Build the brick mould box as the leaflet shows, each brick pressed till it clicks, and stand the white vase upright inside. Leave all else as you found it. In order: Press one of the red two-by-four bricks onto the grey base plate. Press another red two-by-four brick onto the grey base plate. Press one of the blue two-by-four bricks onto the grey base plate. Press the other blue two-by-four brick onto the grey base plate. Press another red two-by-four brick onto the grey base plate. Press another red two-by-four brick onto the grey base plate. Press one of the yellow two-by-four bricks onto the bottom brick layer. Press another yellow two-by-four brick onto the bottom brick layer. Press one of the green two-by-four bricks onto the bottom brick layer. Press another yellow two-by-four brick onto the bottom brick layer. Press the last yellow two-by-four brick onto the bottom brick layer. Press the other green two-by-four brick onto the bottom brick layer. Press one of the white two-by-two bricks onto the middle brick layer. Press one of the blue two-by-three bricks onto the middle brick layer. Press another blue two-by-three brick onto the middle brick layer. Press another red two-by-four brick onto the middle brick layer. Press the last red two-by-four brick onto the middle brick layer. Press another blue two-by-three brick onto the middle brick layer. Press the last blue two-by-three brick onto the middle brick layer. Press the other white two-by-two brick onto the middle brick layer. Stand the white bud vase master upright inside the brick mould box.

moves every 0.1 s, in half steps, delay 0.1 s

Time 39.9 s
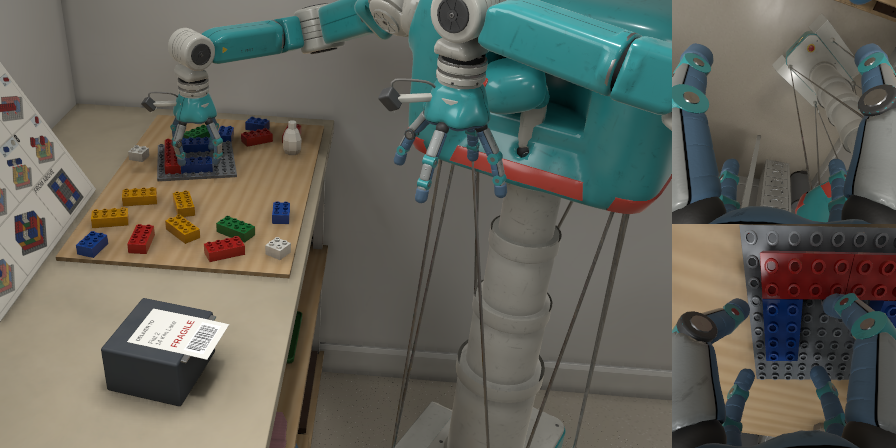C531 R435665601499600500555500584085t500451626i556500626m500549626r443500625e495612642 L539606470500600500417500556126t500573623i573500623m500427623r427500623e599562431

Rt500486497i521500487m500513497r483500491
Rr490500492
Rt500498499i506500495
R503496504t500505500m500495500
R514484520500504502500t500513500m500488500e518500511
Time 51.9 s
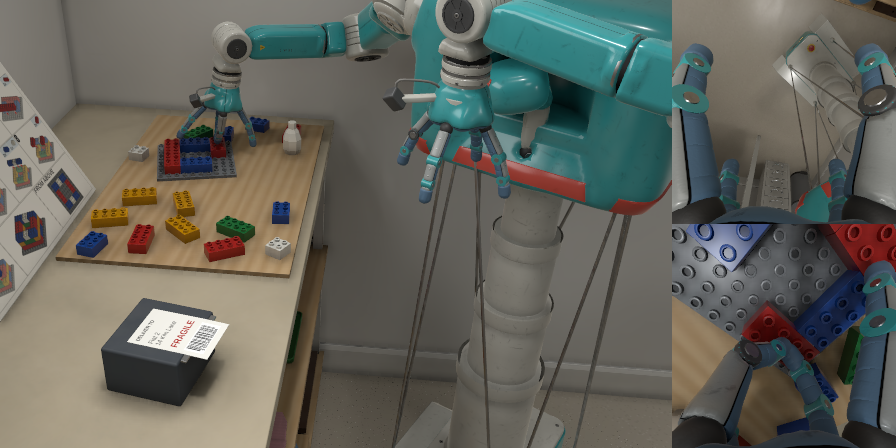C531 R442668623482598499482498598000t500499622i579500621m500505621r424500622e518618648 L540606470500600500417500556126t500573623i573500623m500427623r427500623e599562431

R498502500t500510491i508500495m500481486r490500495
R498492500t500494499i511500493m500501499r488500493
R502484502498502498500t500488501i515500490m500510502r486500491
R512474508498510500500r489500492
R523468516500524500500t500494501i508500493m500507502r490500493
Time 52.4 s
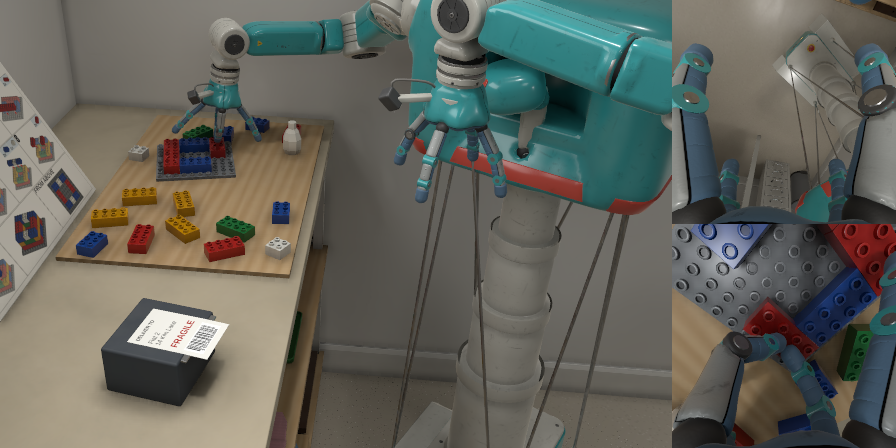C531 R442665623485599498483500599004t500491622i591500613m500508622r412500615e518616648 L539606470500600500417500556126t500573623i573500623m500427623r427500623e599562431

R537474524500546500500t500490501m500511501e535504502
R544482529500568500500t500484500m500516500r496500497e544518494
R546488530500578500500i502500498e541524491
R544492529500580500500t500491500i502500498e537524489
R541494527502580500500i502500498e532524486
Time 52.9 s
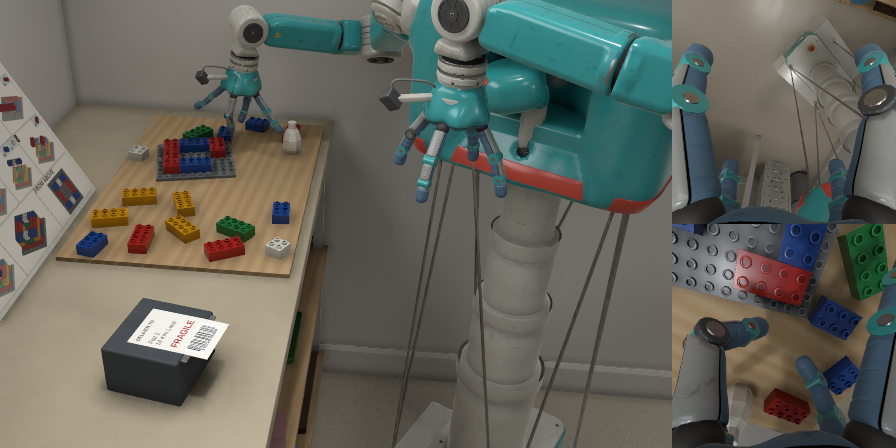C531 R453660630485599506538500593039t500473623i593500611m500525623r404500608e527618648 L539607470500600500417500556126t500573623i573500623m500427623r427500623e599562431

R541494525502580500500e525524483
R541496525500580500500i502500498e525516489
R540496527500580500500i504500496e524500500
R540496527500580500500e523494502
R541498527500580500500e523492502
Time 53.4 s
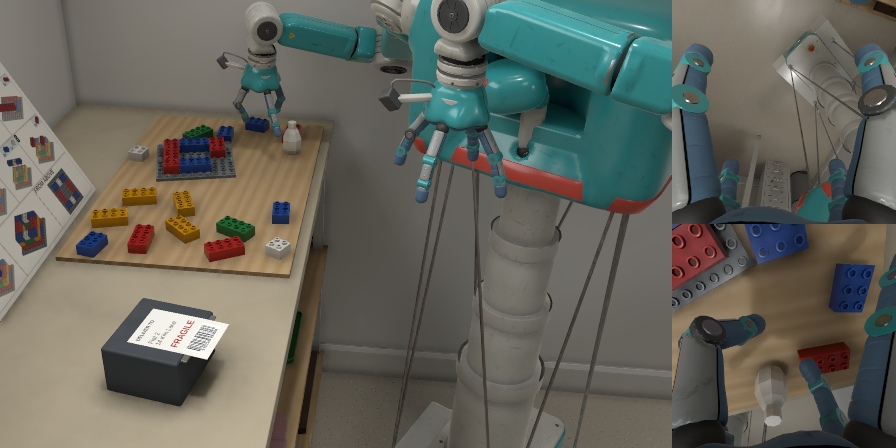C531 R464659638493599515591500541044t500471623i592500613m500528623r404500608e535623646 L539606470500600500417500556126t500573623i573500623m500427623r427500623e599562431

R542500529500580500500e525494502
R544502531500580498500e527490503
R542504529500574500500
R540504527502562500500
R532508521500542500500
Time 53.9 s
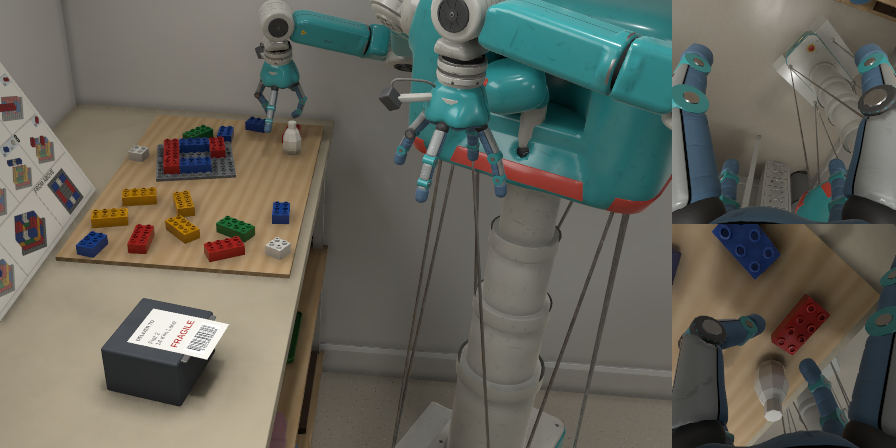C531 R476660645504599515595500470044t500471623i592500612m500528623r404500608e543621646 L539606470500600500417500556126t500573623i573500623m500427623r427500623e599562431

R525510516500524500500
R514506510500510500500
hold
hold
hold
hold
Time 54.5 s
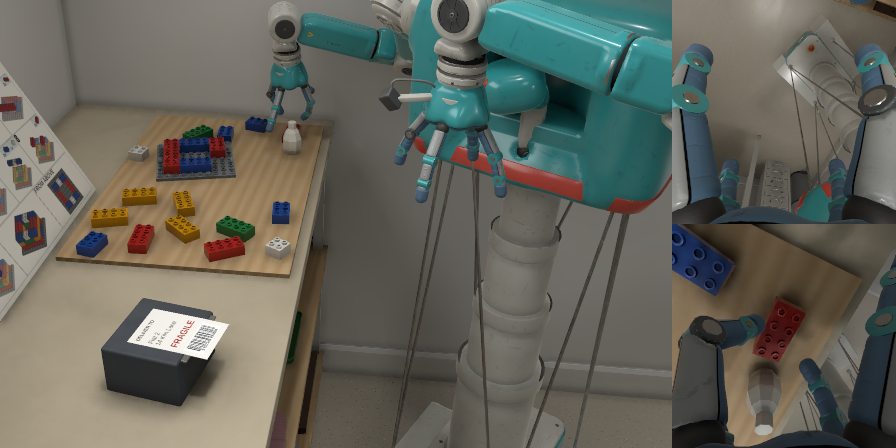C531 R480662648507599514589500455044t500471623i592500612m500528623r404500608e547623644 L539606470500600500417500556126t500573623i573500623m500427623r427500623e599562431

R500516502
R501532504
R500540502
R500536500500502500500t500504500m500496500
R500526500t500505500
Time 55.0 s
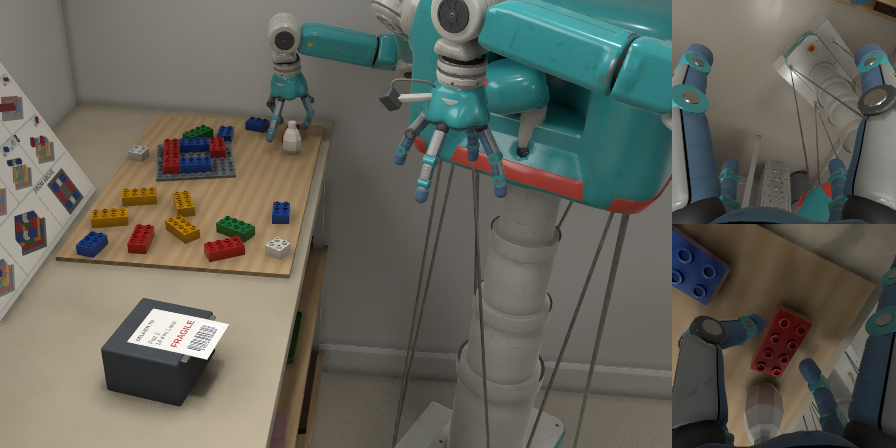C531 R480669649507599514589500455044t500471623i592500612m500528623r404500608e548625642 L539606470500600500417500556126t500573623i573500623m500427623r427500623e599562431

R500512500500500500500t500505500m500495500
R500504500t500505500m500495500
Rt500505500m500495500
Rt500505500m500495500
Rt500506498m500492497
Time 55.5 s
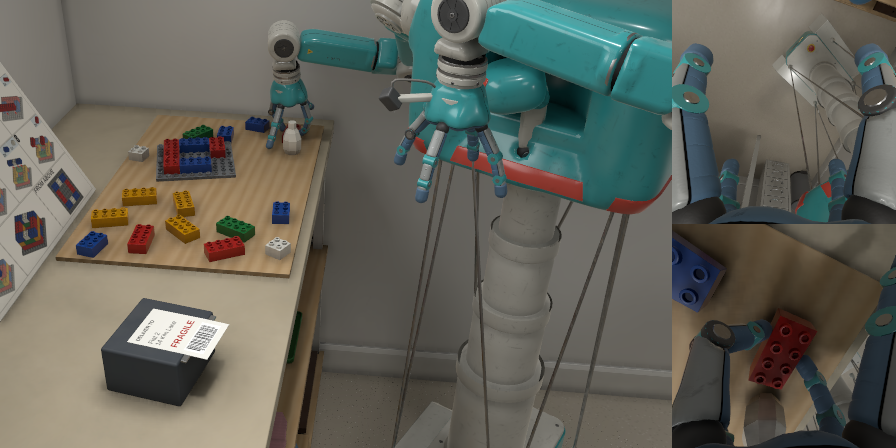C531 R480672649507599514589500454031t500478624i592500612m500523624r404500608e548626641 L539606470500600500417500556126t500573623i573500623m500427623r427500623e599562431

Rt500517491i502500499m500476487r503500502
R502494500t500526483i499500501m500463474r505500504
R502476500t500528481i496500503m500461470r505500504
R500456500t500528481i494500504r505500504e493492507
R488432490500498500500t500527482i494500504r505500504e482472524
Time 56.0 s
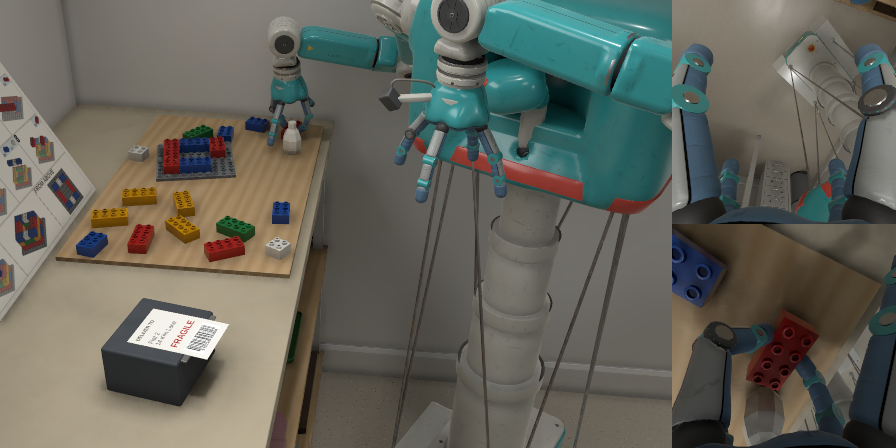C531 R481667649507599514589500454026t500482622i589500614m500521622r409500613e548625642 L539606470500600500417500556126t500573623i573500623m500427623r427500623e599562431

R475422474500494500500i494500504r505500504e466456537
R457436453500486500500i494500504r506500504e444456537
R439460434500480500500e424462530
R429482423500476500500i495500503m500461470r505500503e411462524
R429498421500472500500r505500503e406474511
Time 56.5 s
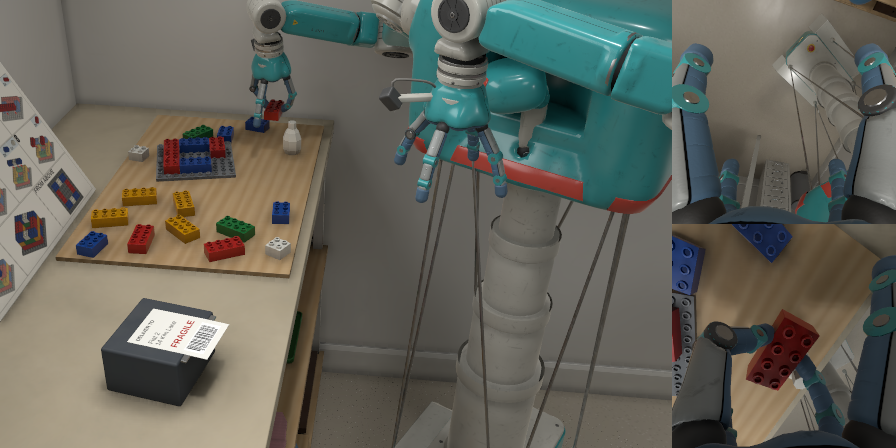C531 R469653636505599515594500465026t500482622i582500619m500521622r416500617e536616650 L539606470500600500417500556126t500573623i573500623m500427623r427500623e599562431

R431508421500470500500r505500503e405474503
R429512421500472502500e405484491
R429518423500474502500e405486483
R434522429498478502500e413484479
R454524447498486500500e437494479
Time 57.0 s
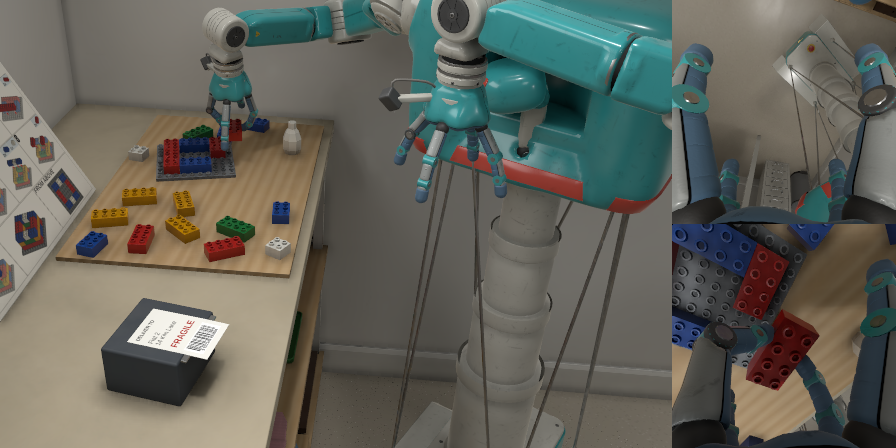C531 R450658615501599516600500491026t500482622i580500620m500521622r420500620e509609649 L539607470500600500417500556126t500573623i573500623m500427623r427500623e599562431

R472524468500494500500
R487516486500498502500
R497508496
hold
hold
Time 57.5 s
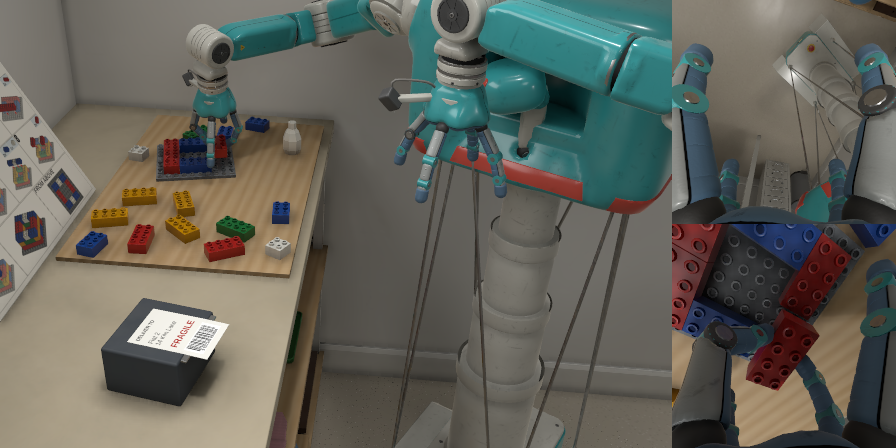C531 R444663608500599516600501496026t500482622i580500620m500521622r421500621e500609646 L539606470500600500417500556126t500573623i573500623m500427623r427500623e599562431

hold
R502508500496500499500
R502518498495502497500
R500524498497502496500
R498526500
R498522502
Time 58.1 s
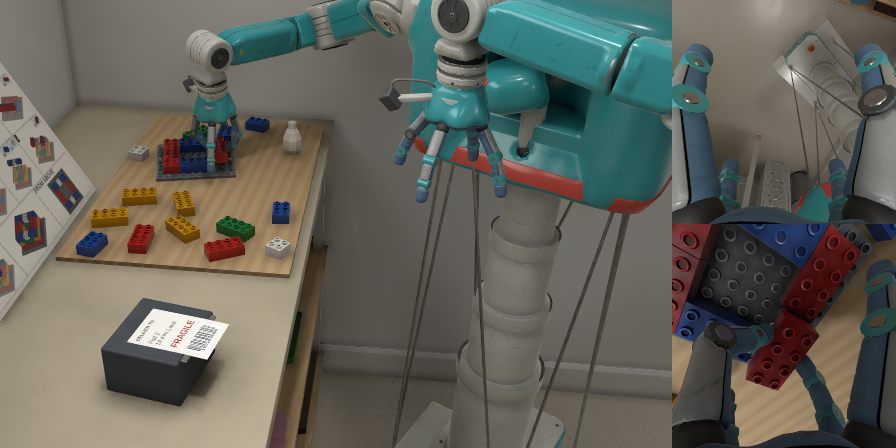C531 R444666608502599514600499495026t500482622i580500620m500521622r421500621e500611645 L539606470500600500417500556126t500573623i573500623m500427623r427500623e599562431

R500516502
R500508500
R500504500
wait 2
R500502500t500520488m500468480r501500500
R500500502t500507497m500488495
R500496502t500499500m500501500r499500500
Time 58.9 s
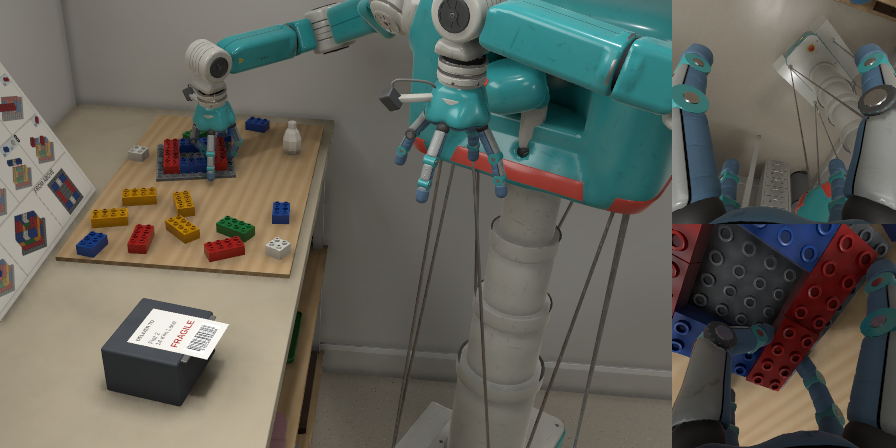C531 R444670608502599514600499495026t500481622i580500620m500521622r422500621e500613644 L540607470500600500417500556126t500573623i573500623m500427623r427500623e599562431

R500492500t500498500m500502500r499500500
R500480500t500498500m500502500
R500470502t500503499i516500488m500493498r484500488
R502478500500494500500t500515493i513500491m500476489r487500491
R502492498500488500500t500525485i506500496m500465476r494500496
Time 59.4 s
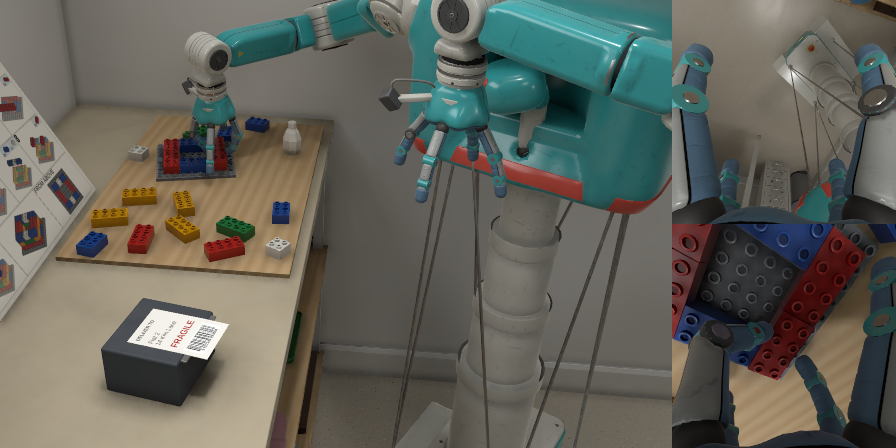C531 R444666608502599514600499495027t500480622i586500617m500521622r414500617e500611645 L539606470500600500417500556126t500573623i573500623m500427623r427500623e599562431

R502498498500484502500t500498502i507500494m500503502r493500494
R502498498500484502500t500493507m500510509
R501498496500486500500m500511510
R501498496500486500500t500500503
R502498498500484502500t500509500m500497501
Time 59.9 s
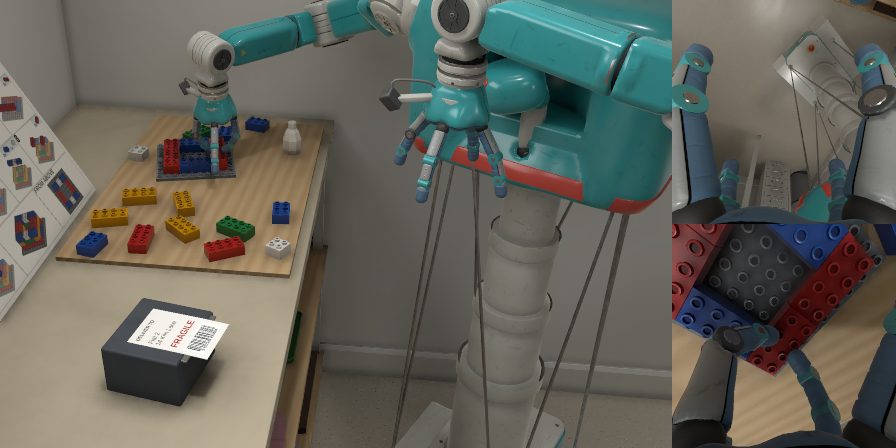C531 R444666607499599514600500509016t500485623i595500609m500514623r405500609e500609646 L539606470500600500417500556126t500573623i573500623m500427623r427500623e599562431

R502500498502486502500t500512500
R502502498m500495500
R502508500500498500500t500503499m500495500
R502514502m500495500
R502520502m500496500
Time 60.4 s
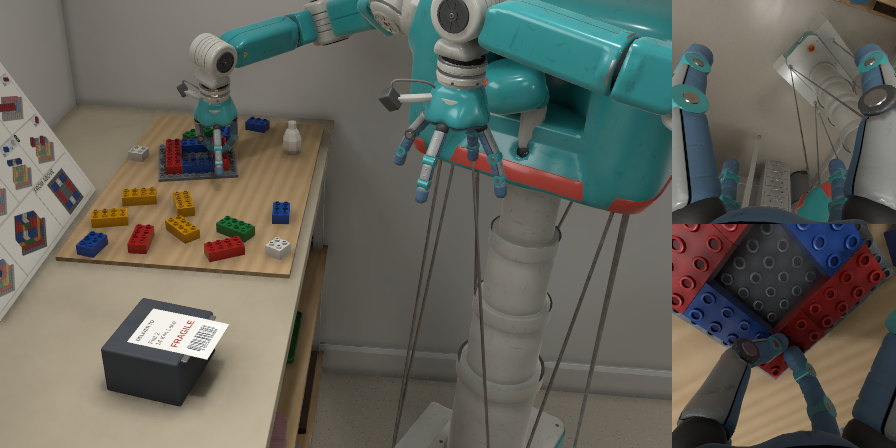C531 R444667606496599515598501518000t500495623i596500608m500507622r404500608e500609646 L539607470500600500417500556126t500573623i573500623m500427623r427500623e599562431

R504526501m500496501
R505532503t500502499m500497499
Rt500514491i499500501m500482487r502500502
R503528504t500523482i497500503m500471472r504500504
Rt500527478i495500504m500466465r505500504
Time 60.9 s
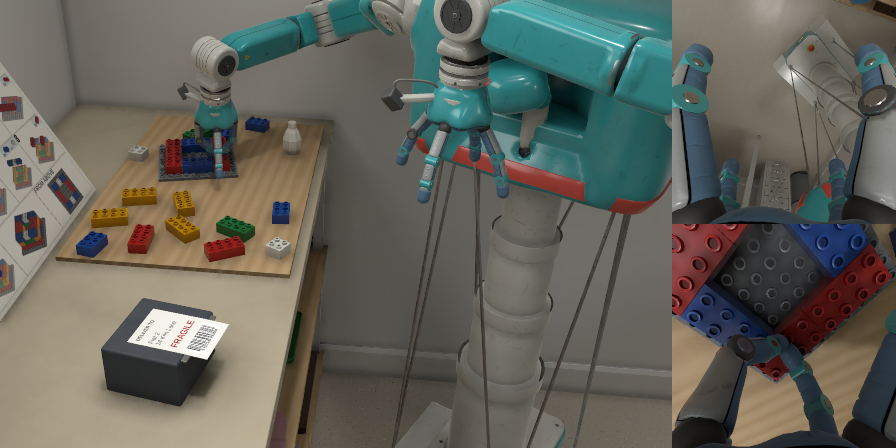C531 R444668606495599515598502518000t500495622i595500609m500505621r405500610e500609646 L540607470500600500417500556126t500573623i573500623m500427623r427500623e599562431

Rt500526478i495500504m500466466r505500504
R505528503i495500504r505500504
R509530503i495500504r505500504
R511532502i494500504r506500504
R513534502
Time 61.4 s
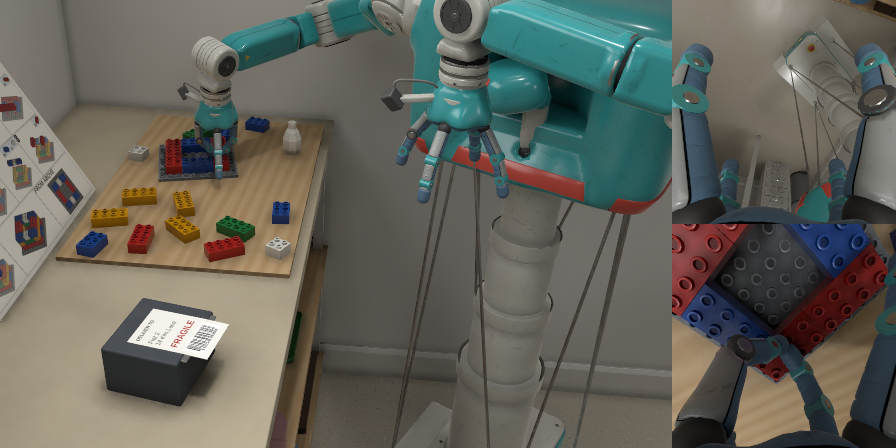C531 R444668606495599515598503518000t500495621i589500614m500505621r412500615e500609646 L540606470500600500417500556126t500573623i573500623m500427623r427500623e599562431

R513536502i494500504r505500503
R511536502i494500503r506500503
hold
Ri494500503r505500503
Rr505500503
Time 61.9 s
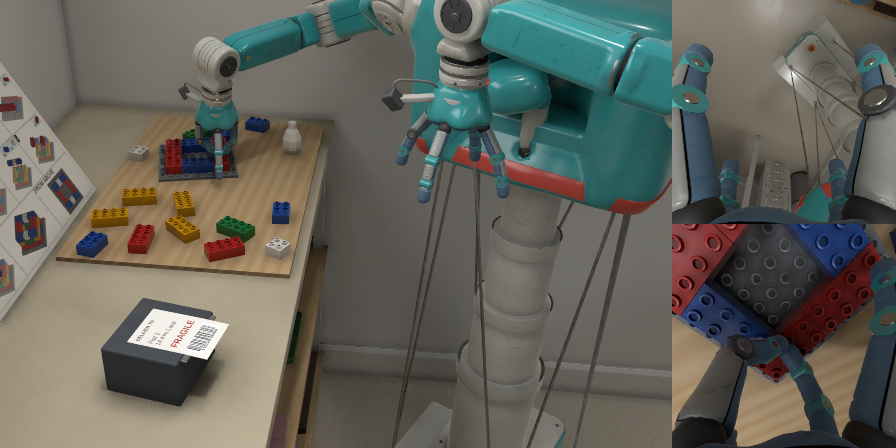C531 R444668606494599515598503518000t500496621i580500619m500505621r420500620e500609646 L540606470500600500417500556126t500573623i573500623m500427623r427500623e599562431

R511532502t500525479r504500502
R511518502t500518486i504500498m500474477r498500499
R511500502t500503497i510500494m500492494r487500492
R509490504t500491502i515500491m500509502r485500491
R505482503t500490502i512500492m500511503
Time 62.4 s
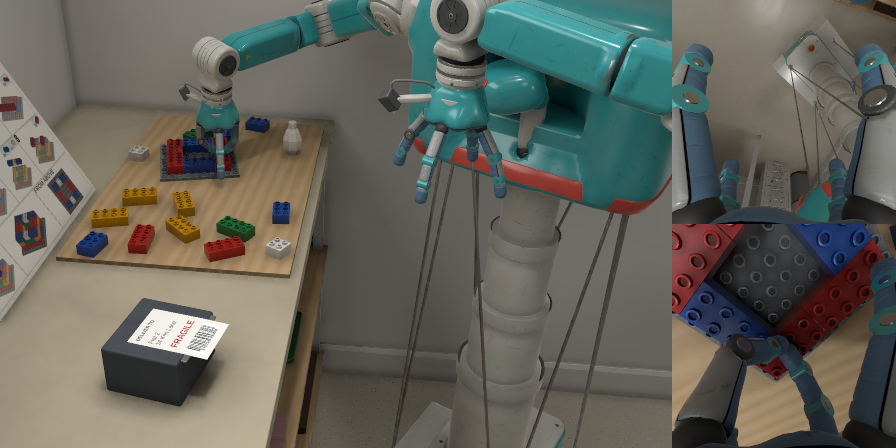C531 R445668606497599515598501518000t500495621i583500617m500503620r417500618e501609646 L539607470500600500417500556126t500573623i573500623m500427623r427500623e599562431

R500480502i508500494r491500493
R500482500i506500495
hold
Rr497500497
Rr497500497
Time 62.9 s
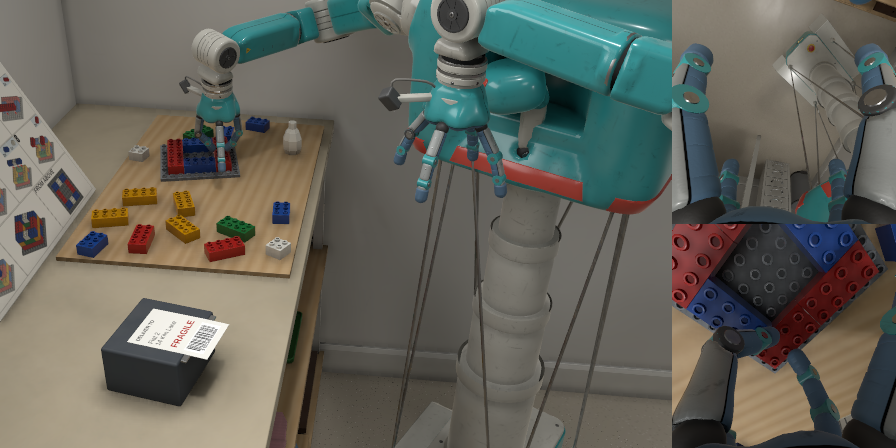C531 R446664607497599515598500517015t500486623i596500609m500514623r407500611e501607647 L539606470500600500417500556126t500573623i573500623m500427623r427500623e599562431

Rr497500497
Rr498500498
hold
Rt500497501i499500501m500503501r499500499
Rt500483506i493500506m500517505r504500503
Rt500465505i485500510m500538505r512500507
Rt500453501i480500513m500551500r517500510
Rt500458495i482500510m500545495r515500507
Rt500473494r508500503
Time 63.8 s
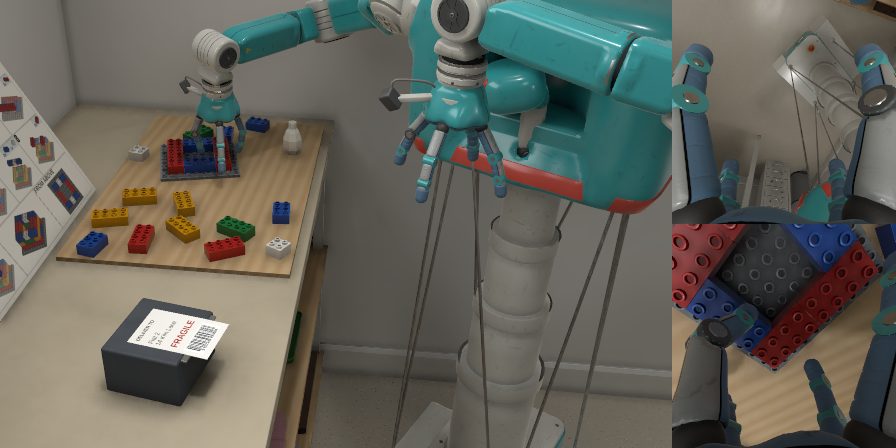C531 R446664607497599515598500517076t500455629i584500617m500544629r419500620e501607647 L539606470500600500417500556126t500573623i573500623m500427623r427500623e599562431

Rt500487496m500513496
hold
hold
R488484488498494500500t500505501i495500501m500496500r504500500
R472470470496486499500t500513500i487500500m500488500r512500500
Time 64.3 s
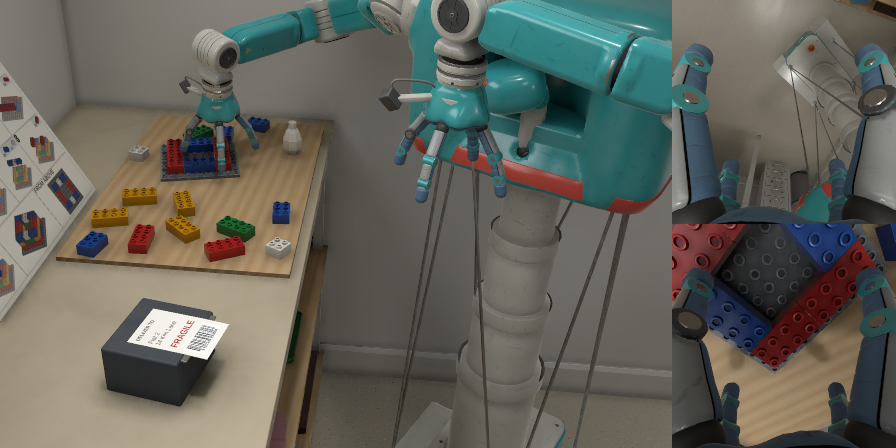C531 R445664606497599515598500518126t500427623i573500623m500572623r427500623e499607646 L539606470500600500417500556126t500573623i573500623m500427623r427500623e599562431

R454472449495472497500
R439480434493460497500t500509499i490500499m500490499r511500499e432496460
R432486427491452497500t500506499i489500499m500490499r510500499e430500452
R434490429491448496500t500505500i488500500m500489500r511500500
R434492429491448496500t500505500i487500500m500488500r512500500
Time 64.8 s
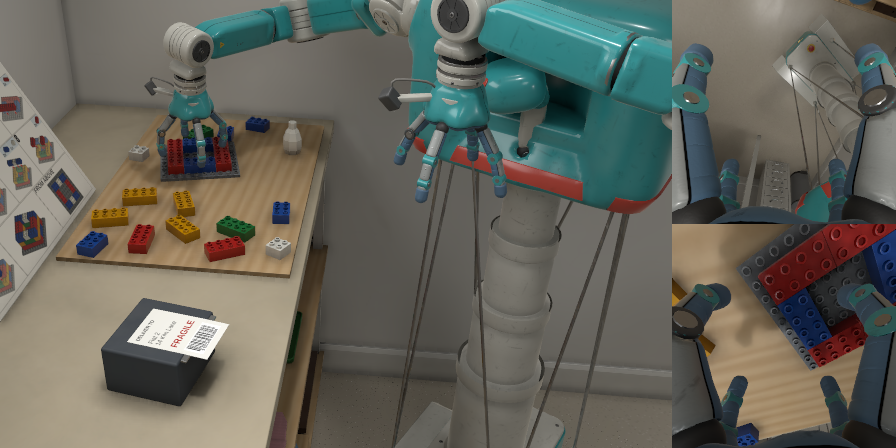C531 R432659592496600508589500545102t500442623i558500623m500557623r443500623e485606638 L539606470500600500417500556126t500573623i573500623m500427623r427500623e599562431

R434496429491448496500t500506500i487500500m500487500r513500500
R439500432493454495500t500507500i489500500m500488500r512500500
R447504441495464495500t500508500i495500500m500495500r505500500
R460508457497476496500t500509500i496500500m500495500r505500500
R475510472498488498500t500509500
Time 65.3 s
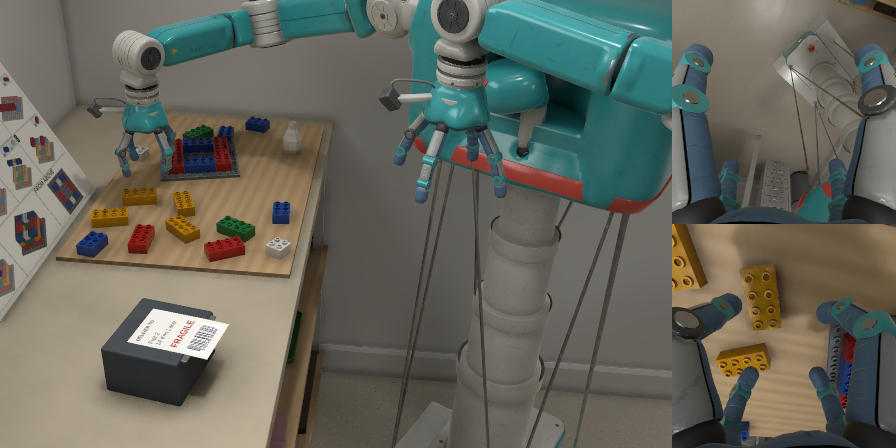C531 R415659573500600501561500579077t500451623i541500623m500541623r459500623e468604621 L539607470500600500417500556126t500573623i573500623m500427623r427500623e599562431

R487506486498496500500t500499500i497500500
Rt500507499i485500497m500485497r515500497
Rt500503500i499500500m500499500r501500500
Rt500509499i491500498m500490498r510500498
R502502500t500501500i506500501m500506501r494500501
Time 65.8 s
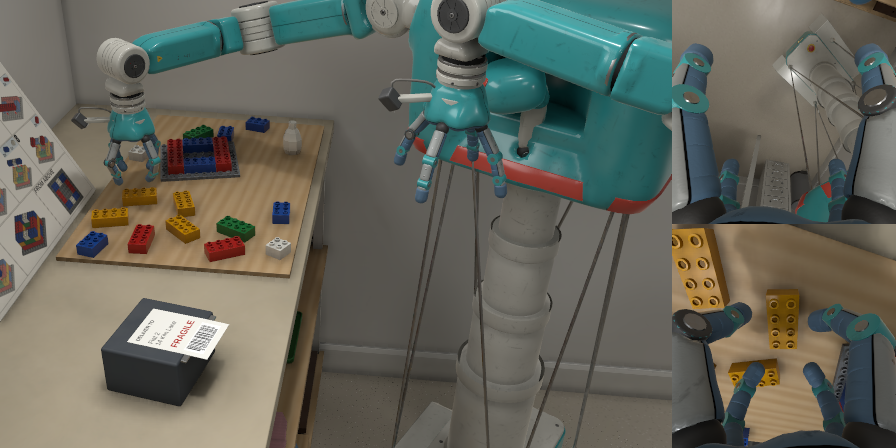C531 R411661569500600500556500583059t500460623i532500622m500532622r468500622e465605616 L539606470500600500417500556126t500573623i573500623m500427623r427500623e599562431

R502520500i505500501
R504536499500498500500m500507501
R502542500
R502538500t500504500i496500500m500496500r504500500e506526491
R502524500
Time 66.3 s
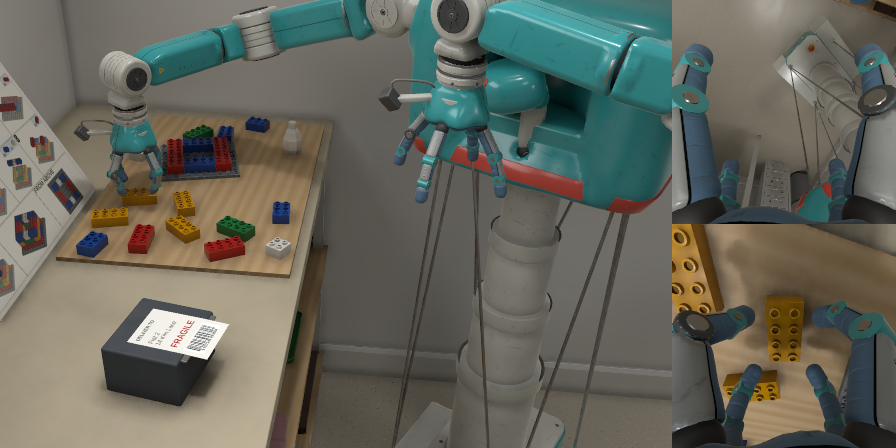C531 R412668568500600500556500583063t500461623i538500623m500538623r462500623e466608615 L539607470500600500417500556126t500573623i573500623m500427623r427500623e599562431

R500512502t500504500i495500500
Rt500504500i495500500m500495500r505500500
Rt500504500i495500500m500495500r504500500
Rt500504500i495500500r504500500
Rt500504500i495500500m500496500r504500500
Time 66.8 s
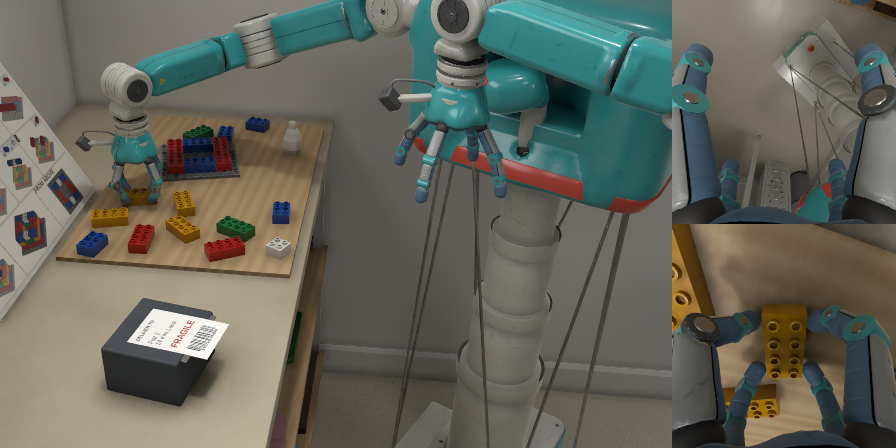C531 R412672568500600500556500583051t500467623i532500623m500532623r468500623e467611614 L539607470500600500417500556126t500573623i573500623m500427623r427500623e599562431

Rt500504500i495500500m500501500r499500500
R502496502t500510497i484500495m500484495r516500495
R503482504t500521491i469500484m500468484r532500484
R506464511t500529484i459500472m500458473r542500473
R519458535i461500473m500461474r539500474
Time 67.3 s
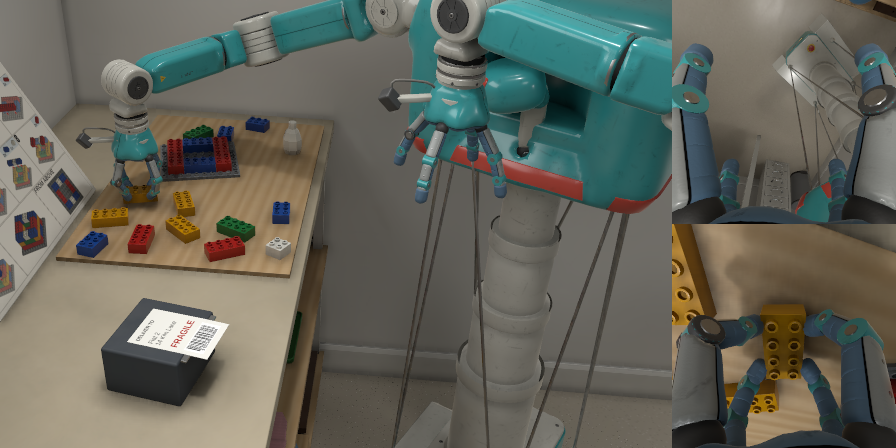C531 R412670569500600500556500583042t500472622i527500623m500527622r472500622e467610615 L539607470500600500417500556126t500573623i573500623m500427623r427500623e599562431

R534460563i462500474
R543464578e544470573
R545470581r539500475e554480572
R544484584498500498500
R541496580
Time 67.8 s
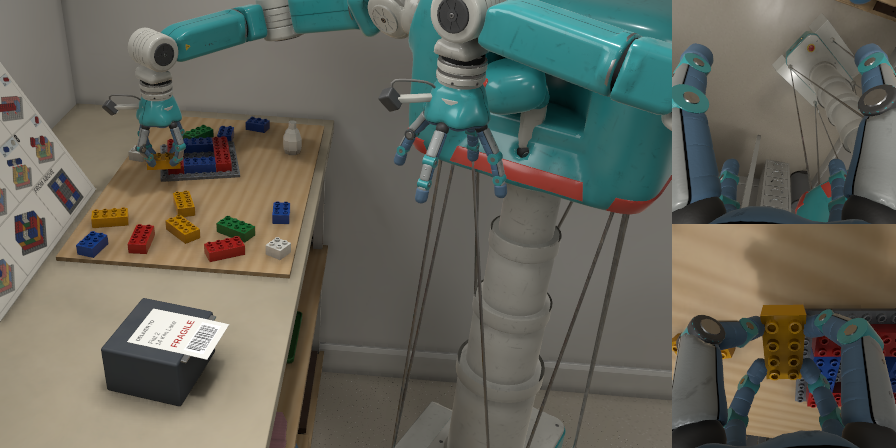C531 R422661587500600499556501583041t500473622i527500622m500527622r472500622e476602631 L539607470500600500417500556126t500573623i573500623m500427623r427500623e599562431

R533508561
R521512537
R509512517
R501508506
hold
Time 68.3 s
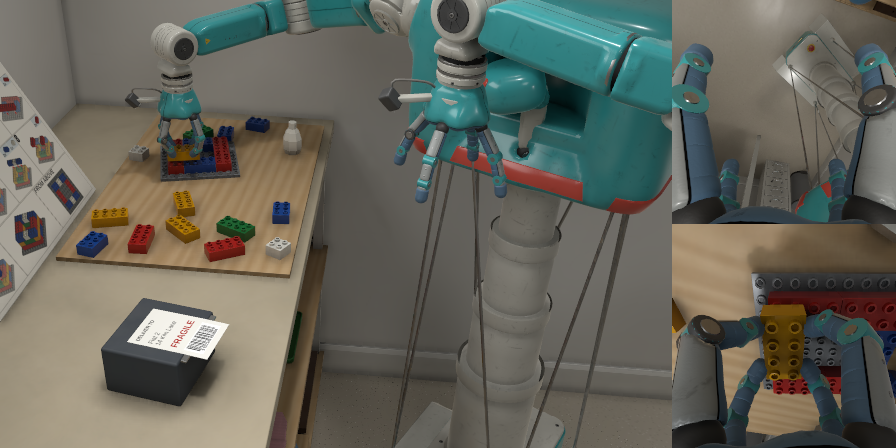C531 R428663599500600499556501583041t500473622i527500622m500527622r472500622e486601641 L539607470500600500417500556126t500573623i573500623m500427623r427500623e599562431

hold
R502498500
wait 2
R500498500502500502500
R498500500504502501500
R498504500
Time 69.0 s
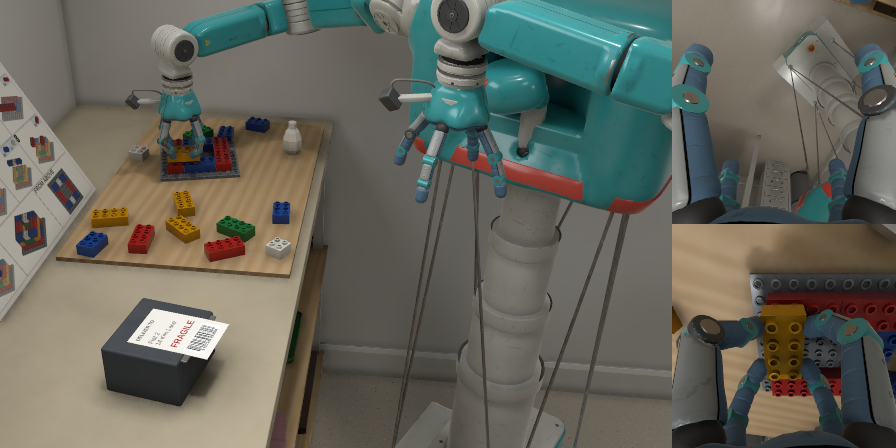C531 R428664599500600500556500583041t500473622i527500622m500527622r472500622e486602641 L539606470500600500417500556126t500573623i573500623m500427623r427500623e599562431

R500510502
R500514502
R500516502
R500522500
R500526500500500500500
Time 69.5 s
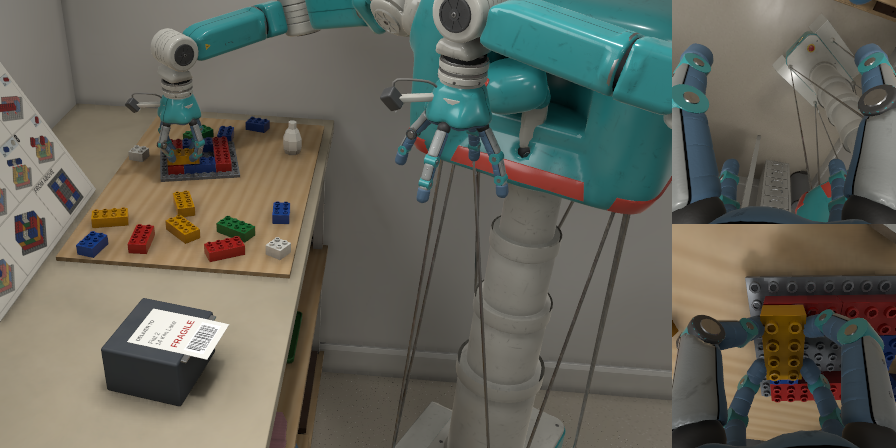C531 R428665599499600501556500583041t500473622i527500622m500527622r472500622e486602640 L540606470500600500417500556126t500573623i573500623m500427623r427500623e599562431

R500524502
hold
hold
R502508502t500514494i478500490m500478490r522500490
R502498502t500501500i499500500m500499500r501500500
R502496502t500499500i501500500m500501500r499500500
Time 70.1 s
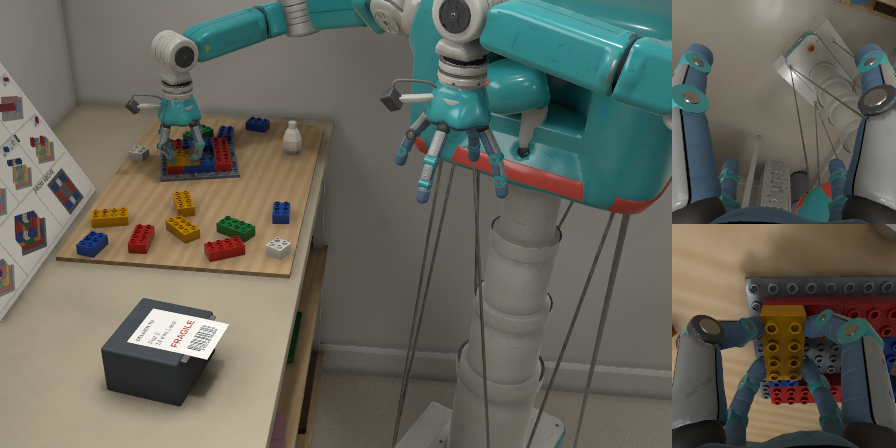C531 R428666599500600501556499583043t500472622i527500622m500528622r472500622e486602640 L539607470500600500417500556126t500573623i573500623m500427623r427500623e599562431

R500490500t500498500i502500500m500502500r498500500
R502470500t500497500i503500500m500503500r497500500
R502452489t500500499i499500500m500499500r501500500
R508456454500496500500t500493500i508500500m500507500r493500500
R515472416500490500500t500494501m500507500r493500500e467500474
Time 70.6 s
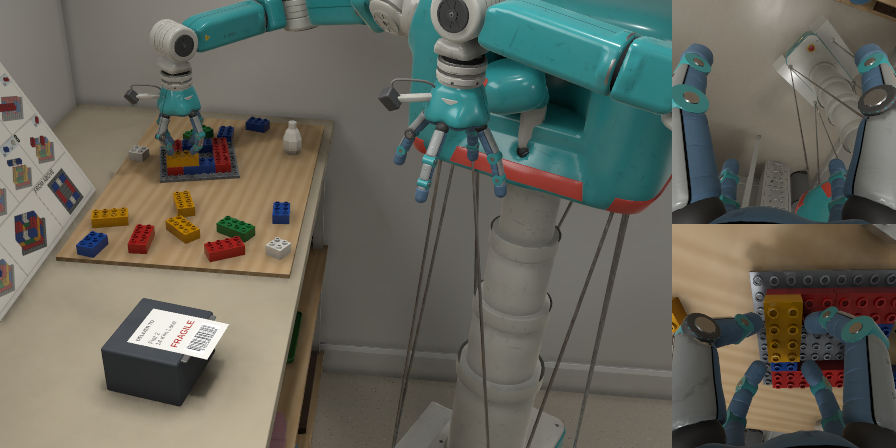C531 R428659597500600501556500583048t500469622i530500623m500530623r469500622e485600641 L539606470500600500417500556126t500573623i573500623m500427623r427500623e599562431

R516490398500488500500t500494501
R516502398498488500500t500497501m500504500
R515508406498490500500i502500500
R516512418498492500500
R511514439498494500500
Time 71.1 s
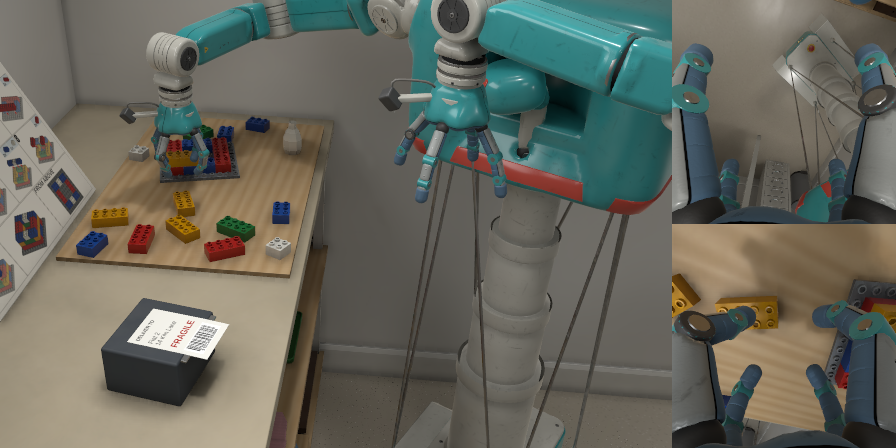C531 R433659568500600500546500589062t500462623i538500623m500538623r462500622e473602628 L539606470500600500417500556126t500573623i573500623m500427623r427500623e599562431

R507514462
R503508483
R501502496
hold
hold
R502518502500498498500
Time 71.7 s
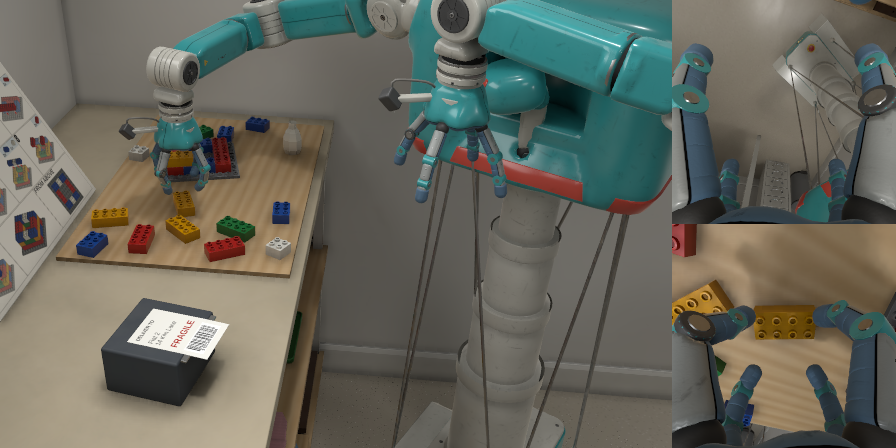C531 R434662563499600500545501589063t500462623i538500623m500538623r462500622e471604625 L539606470500600500417500556126t500573623i573500623m500427623r427500623e599562431

R504536501499498496500
R502542502
R500538502t500504500i496500500m500497500r503500500
R500524500t500505500i495500500m500496500r504500500
R500512500
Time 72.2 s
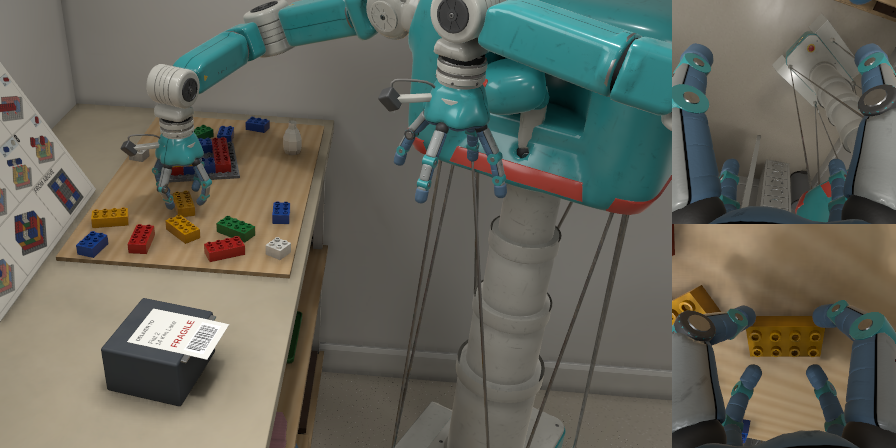C531 R434671563501600499545500589062t500462623i538500623m500538623r462500622e472608624 L539607470500600500417500556126t500573623i573500623m500427623r427500623e599562431

Rt500505500i495500500m500496500r504500500
Rt500505500i495500500m500496500r504500500
Ri495500500m500496500
Rt500505500i495500500m500496500r504500500
Rt500505500i495500500m500496500
